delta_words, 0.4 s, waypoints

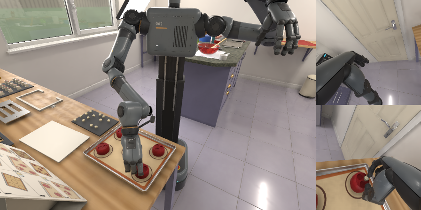R -67 538 403, 2 100 -2, 13 -2 -99, 7, tips 17 28 107, 25 60 103, 6 43 75, -13 40 66. L 387 126 597, -2 100 0, -11 0 99, 96, tips 17 13 122, 29 -106 123, 6 -107 125, -18 -107 121. Base. Camera 572, 1 53 85, 100 -2 0

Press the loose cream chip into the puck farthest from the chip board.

R left 2 away 6 tipaway 1 open 4t500500500i501508508m500500500r500500500 L left 1 down 1 near 4 tipaway 0 B500500500
